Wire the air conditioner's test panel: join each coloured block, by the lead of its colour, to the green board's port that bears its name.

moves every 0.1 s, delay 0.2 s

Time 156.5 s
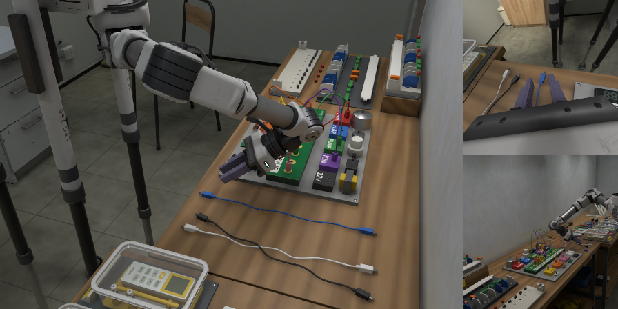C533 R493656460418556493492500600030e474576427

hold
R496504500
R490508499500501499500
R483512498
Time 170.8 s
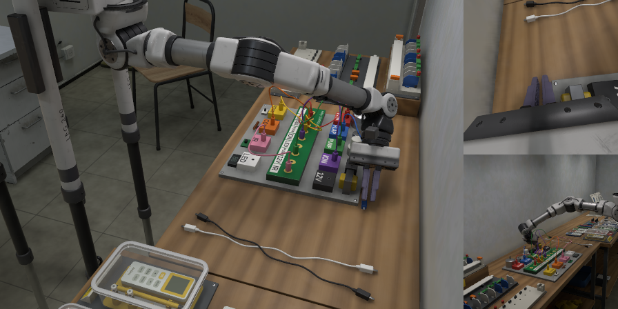C533 R580665447482572432403500526008e512585463

hold
hold
R507502500
R513502500
R516502501
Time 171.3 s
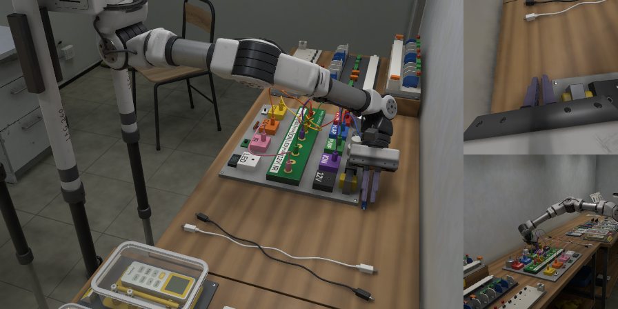C533 R580666447482571432403500526008e512586463

R516502501
R517502502
R516502501
R510502501500499499500
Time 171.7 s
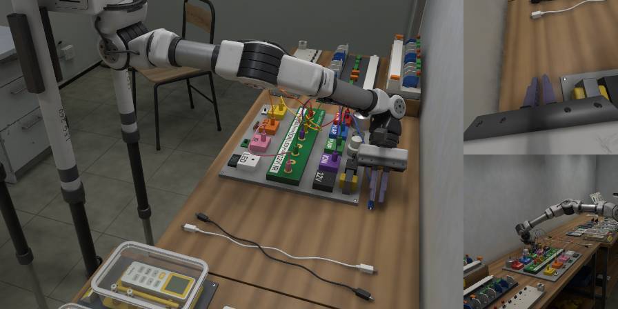C533 R586666447482571432403500526008e515590468

R504503502
hold
hold
hold
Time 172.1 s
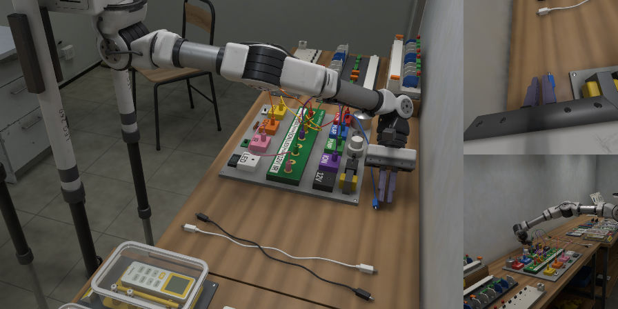C533 R590666447483571432403500525008e517592473

hold
hold
hold
hold
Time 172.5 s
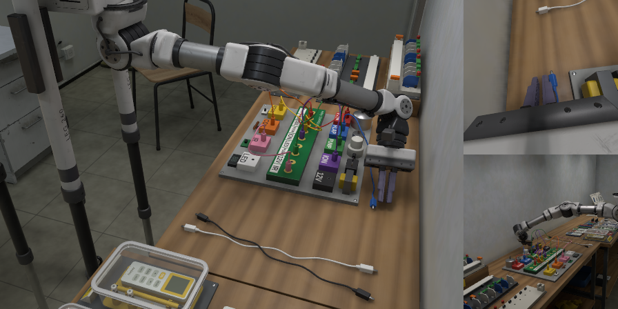C533 R590666448483571432403501525008e517592473

hold
R500489501500500500514
R499479504498501501500
R495476514493502502500
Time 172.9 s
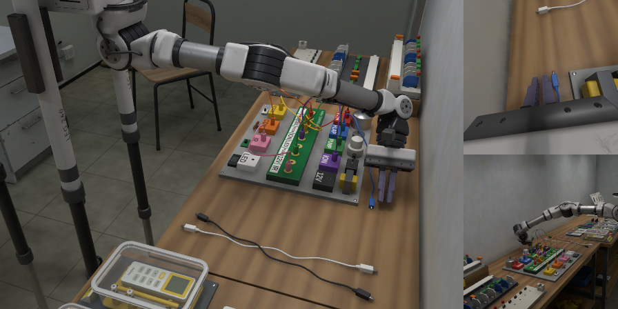C533 R590666448483571432403501525008e517592473

R491481525489502503500
R492489525489502503500
R494496518491502502500
R496500509
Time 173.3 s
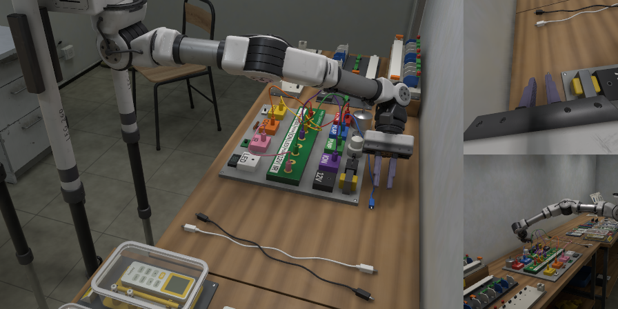C533 R588657453480565426404500527022e518588476

hold
hold
R500500500
R500501500
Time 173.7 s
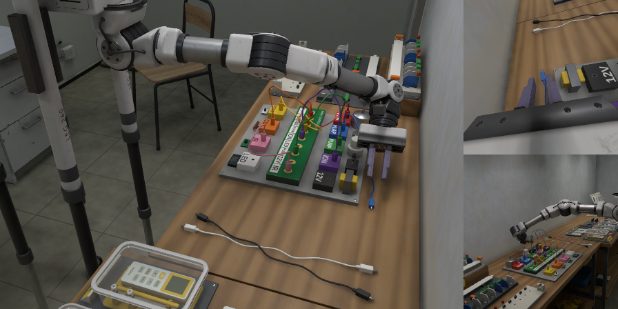C533 R586657458477558422404501528022e519589480

R499504496
R497508491
R495511485
R494514482
R495518485
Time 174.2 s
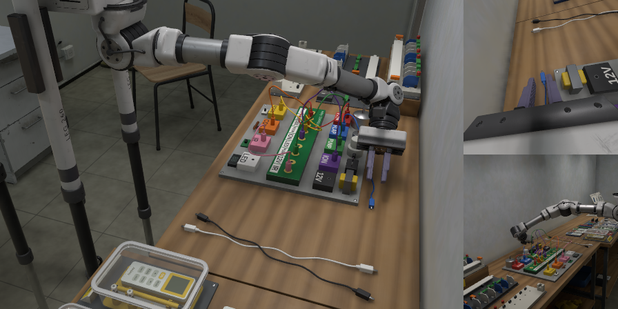C533 R586658457477558422404501529022e519589479

R497521491
R499519496500500501500
R500513499
R500506501500500500500
